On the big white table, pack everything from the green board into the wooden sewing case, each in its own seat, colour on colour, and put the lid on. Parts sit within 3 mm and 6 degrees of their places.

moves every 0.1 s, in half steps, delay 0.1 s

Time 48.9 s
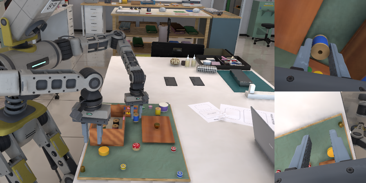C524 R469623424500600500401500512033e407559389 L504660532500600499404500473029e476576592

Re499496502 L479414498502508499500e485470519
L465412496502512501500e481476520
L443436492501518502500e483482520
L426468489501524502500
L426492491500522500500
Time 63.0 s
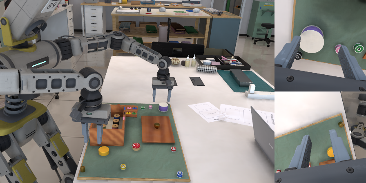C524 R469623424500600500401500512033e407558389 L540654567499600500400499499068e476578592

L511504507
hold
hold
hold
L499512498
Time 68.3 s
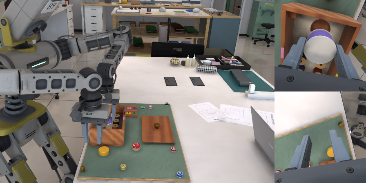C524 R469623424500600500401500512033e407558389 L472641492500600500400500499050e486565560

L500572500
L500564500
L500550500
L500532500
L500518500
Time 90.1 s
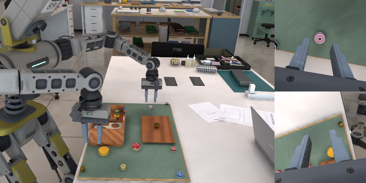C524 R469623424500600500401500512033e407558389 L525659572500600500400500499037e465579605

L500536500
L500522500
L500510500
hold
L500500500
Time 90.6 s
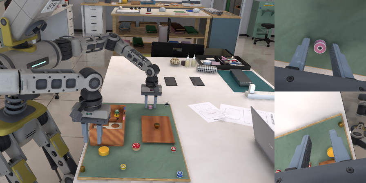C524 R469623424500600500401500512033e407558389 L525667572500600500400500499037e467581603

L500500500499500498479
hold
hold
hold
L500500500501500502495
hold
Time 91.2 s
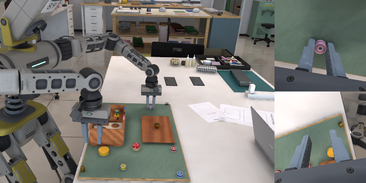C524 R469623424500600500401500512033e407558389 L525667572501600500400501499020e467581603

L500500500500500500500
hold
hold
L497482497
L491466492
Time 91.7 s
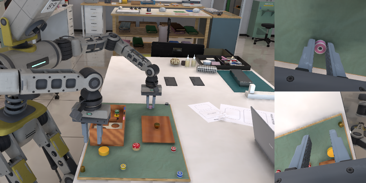C524 R469623424500600500401500512033e407558389 L525667572500600500400500498020e467581603

L478456482
L462456470
L445458456
L433462445
L430464442
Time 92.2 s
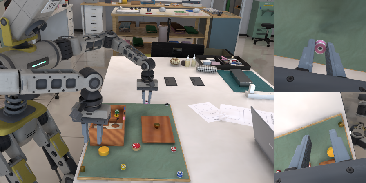C524 R469623424500600500401500512033e407558389 L517656566501600500400501498020e462579608

L430466442
L430466442
L430464442e499488498
L428466441e506484494
L428470441
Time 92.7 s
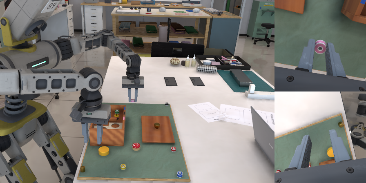C524 R469623424500600500401500512033e407558389 L498647550501600500400501498020e459578610

L425484439
L425496439
L427502439
L430502442
L439500452e537484457
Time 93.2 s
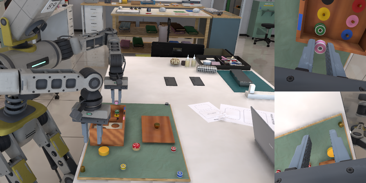C524 R469623424500600500401500512033e407558389 L478643534501600500400501499020e466575604

L450502461
L467502473
L480500483
L491500492
L497500497
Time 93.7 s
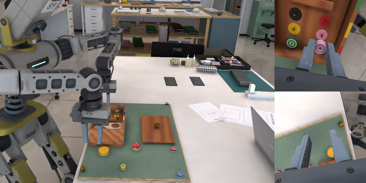C524 R469623424500600500401500512033e407558389 L466643524500600500400500498020e473573595

hold
hold
L500518500
L502538499
L502546499
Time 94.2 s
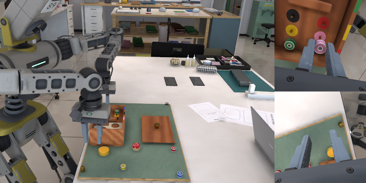C524 R469623424500600500401500512033e407558389 L466646524500600500400500499020e474573594

L501540502
L498528501
L500516500
L500508500
hold
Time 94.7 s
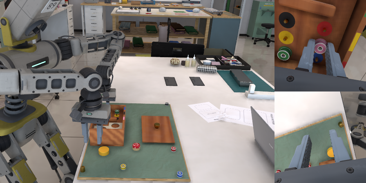C524 R469623424500600500401500512033e407558389 L466654524500600500400500498020e475577592

hold
hold
L500500500500500500510
L500500500500500500505
hold
hold
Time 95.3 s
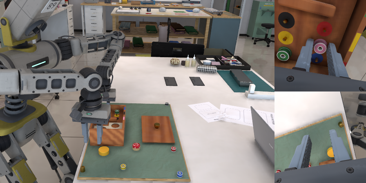C524 R469623424500600500401500512033e407558389 L466654524500600500400500498025e475577592

L500490500
L500472500
L505452503
L511434507e483470520
L529442520
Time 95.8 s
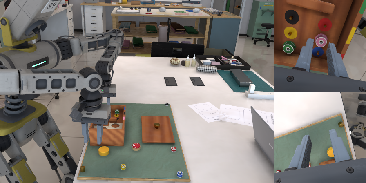C524 R469623424500600500401500512033e407558389 L466646524500600500400500498025e474575594

L558472541
L580498557
L586510564
L586514564502500499512
L588514563
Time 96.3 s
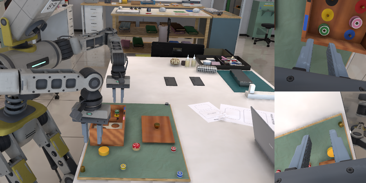C524 R469623424500600500401500512033e407558389 L484642537500600500400500498025e465575605

L588516561
L586516562
L586518562e498496501
L588518561
L587516559
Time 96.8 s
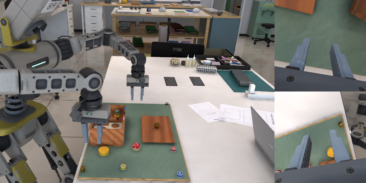C524 R469623424500600500401500512033e407558389 L508646554500600500400500498037e461577608

L585518560
L587518559
L588518561
L585518560
L583518558
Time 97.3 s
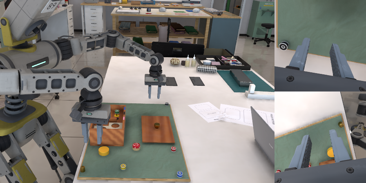C524 R469623424500600500401500512033e407558389 L531651571500600500400500498037e467578602

L575516553
L561512542
L547510530
L533506519
L518504511
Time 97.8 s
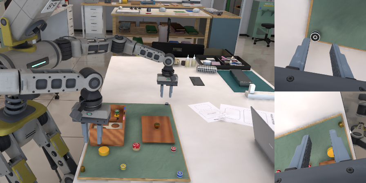C524 R469623424500600500401500512033e407558389 L547654582500600500400500499037e477582590

hold
L502500501
hold
hold
L499520498
L501540498e506514486
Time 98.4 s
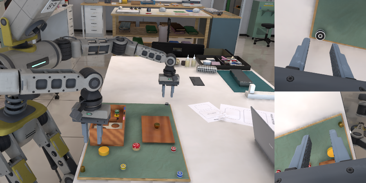C524 R469623424500600500401500512033e407558389 L549655583500600500400500498037e479583587

L502550499e512518478
L502546499e507522481
L500536500
L500522500
L500510500
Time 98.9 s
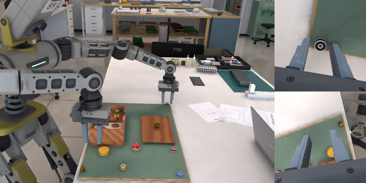C524 R469623424500600500401500512033e407558389 L549666583500600500400500498037e480588583

hold
hold
L500500500500500500480
hold
hold
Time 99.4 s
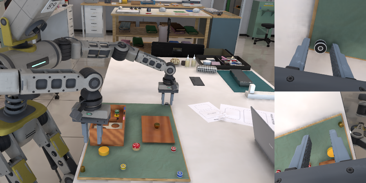C524 R469623424500600500401500512033e407558389 L549667583500600500400500498036e480589582

L500500500500500500494
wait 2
L497482497
L491464490
L476458476
L456464459
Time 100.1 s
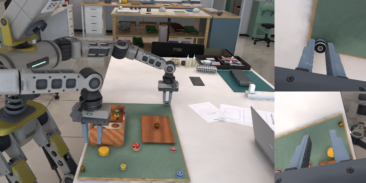C524 R469623424500600500401500512033e407558389 L548663582500600500400500499020e479586585

L439470443
L430472434
L426476428e473476533
L425476427
L425476427
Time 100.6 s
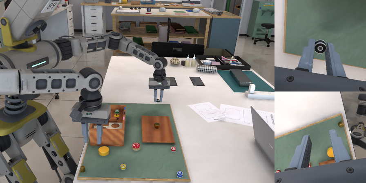C524 R469623424500600500401500512033e407558389 L533655567501600501400501498020e471578598

L425476427
L425476427
L426476428
L426476428
L426476428e510484486
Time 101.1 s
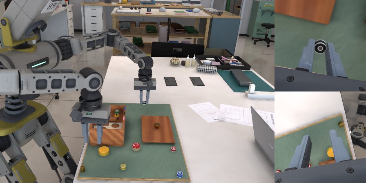C524 R469623424500600500401500512033e407558389 L513648548501600501400501498020e468576602

L426478428e515480481
L426484428
L426490428
L431496431
L440500441
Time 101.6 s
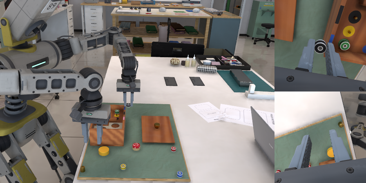C524 R469623424500600500401500512033e407558389 L493643529501600501400501498020e472572596

L452500454
L467498468
L479500479e510492484
L489502491e505492488
hold
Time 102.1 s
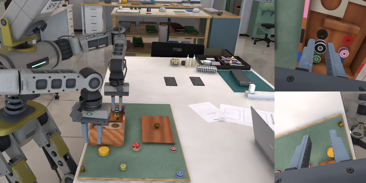C524 R469623424500600500401500512033e407558389 L481643517500600500400500498020e478571587

hold
hold
hold
L502518499
L502536499
L500544500
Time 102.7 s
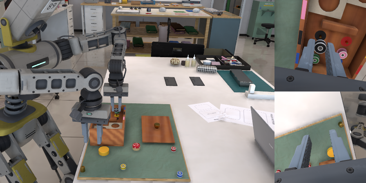C524 R469623424500600500401500512033e407558389 L481645517500600500400500498020e478571586

L500542500
L500530500
L500516500
L500508500
hold
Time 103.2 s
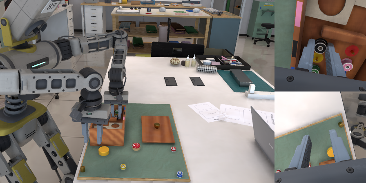C524 R469623424500600500401500512033e407558389 L481654517500600500400500498020e480575585

hold
L500500500498500501510
L500500500498500501505
L500496500500500500500
L500482500
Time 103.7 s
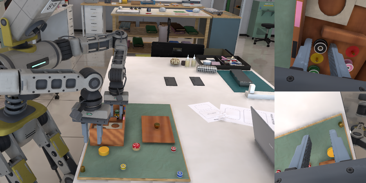C524 R469623424500600500401500512033e407558389 L481654517500600499400500498029e479575585

L500464500
L502446506
L507436515
L517444541e468480547
L527458569
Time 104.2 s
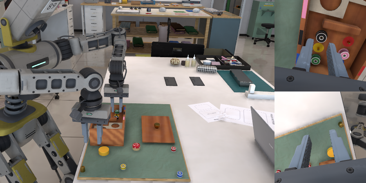C524 R469623424500600500401500512033e407558389 L482643518500600500400500498025e477571589

L534472586
R499502502 L538478589
R494512506 L538480589
R488526514500502500500 L536480590
R482542522500506500500 L536482591
